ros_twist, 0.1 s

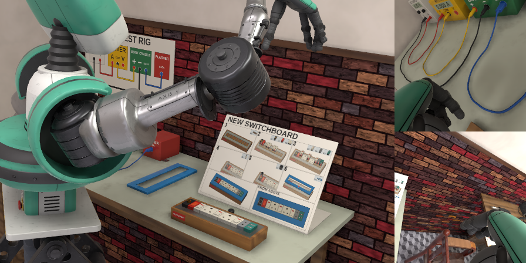R 475 -148 607, 0 0 -100, 100 0 0, 96, tips 15 -12 123, 21 106 124, 4 106 125, -13 107 122, -28 104 102. L 183 627 67, 0 1 -100, 1 -100 -1, 16, tips 15 -25 124, 15 -68 125, 7 -44 75, -10 -40 66, -22 -39 60. Base. Camera -129 -1068 744, 38 87 -31, 92 -38 6

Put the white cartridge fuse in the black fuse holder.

right_twist: {linear: {x: 0.000, y: 0.000, z: 0.000}, angular: {x: 0.00, y: 0.00, z: 0.00}}
right_gripper: {position: 0.096}
right_thumb: {thumb_x: 0.000, thumb_y: 0.000, thumb_z: 0.000}
right_index: {index_x: 0.000, index_y: 0.000, index_z: 0.000}
right_middle: {middle_x: 0.000, middle_y: 0.000, middle_z: 0.000}
right_ring: {ring_x: 0.000, ring_y: 0.000, ring_z: 0.000}
right_little: {little_x: 0.000, little_y: 0.000, little_z: 0.000}
left_twist: {linear: {x: -0.040, y: -0.011, z: -0.020}, angular: {x: 0.00, y: 0.00, z: 0.00}}
left_gripper: {position: 0.016}
left_thumb: {thumb_x: 0.000, thumb_y: 0.000, thumb_z: 0.000}
left_index: {index_x: 0.000, index_y: 0.000, index_z: 0.000}
left_middle: {middle_x: 0.000, middle_y: 0.000, middle_z: 0.000}
left_ring: {ring_x: 0.000, ring_y: 0.000, ring_z: 0.000}
left_little: {little_x: 0.000, little_y: 0.000, little_z: 0.000}
cmd_vel: {linear: {x: 0.000, y: 0.000}, angular: {z: 0.00}}
